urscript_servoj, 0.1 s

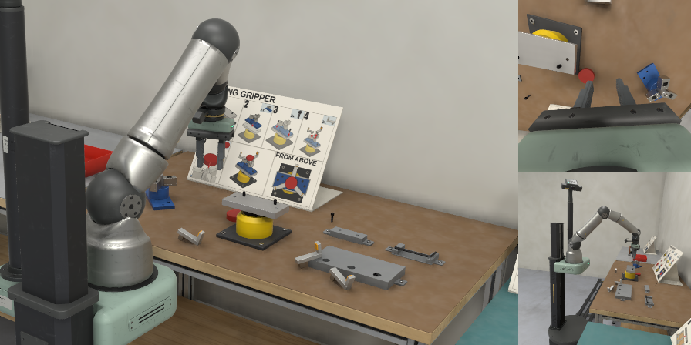R joints 15 39 46 94 -31 61 21, 564 153 1005, -1 0 -100, -31 95 0, 42. Torso joints 550. Base. Camera -1106 -1050 1691, 80 50 -32, 55 -84 4
servoj([0.2666, 0.6883, 0.7993, 1.6341, -0.5467, 1.0633, 0.3749])
rq_move(157)
set_torso([0.550])
set_base([0.000, 0.000, 0.0000])

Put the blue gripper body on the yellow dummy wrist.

servoj([0.1309, 0.7487, 0.7665, 1.5599, -0.5663, 1.0694, 0.4467])
